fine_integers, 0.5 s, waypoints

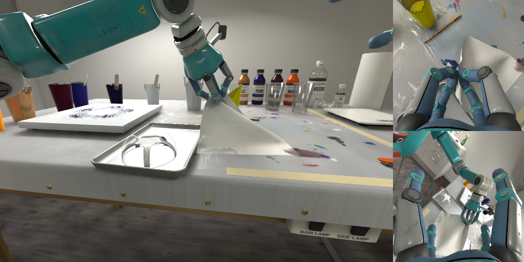R 441 -167 1010, -18 97 -17, 98 19 1, 126, tips 0 -73 123, 72 0 123, 0 72 123, -72 0 123. L 607 21 849, 48 -39 -79, -4 -90 43, 4, tips 0 9 120, 7 0 119, 0 -8 120, -8 0 120. Camera 172 13 901, 94 13 -32, 14 -99 0
44140,-16717,101030,-11759,-14318,-10011,12610,0,-7254,12323,7235,0,12329,0,7235,12329,-7235,0,12329,60726,2083,84875,26153,968,6769,354,0,895,11994,685,0,11936,0,-799,11985,-758,0,11952

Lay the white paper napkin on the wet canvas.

44117,-16712,101041,-11754,-14330,-10017,12610,0,-7253,12323,7235,0,12329,0,7235,12329,-7235,0,12329,61187,11582,87596,26119,5932,7949,0,0,-604,10967,-1419,0,10216,0,1525,10309,1452,0,10293
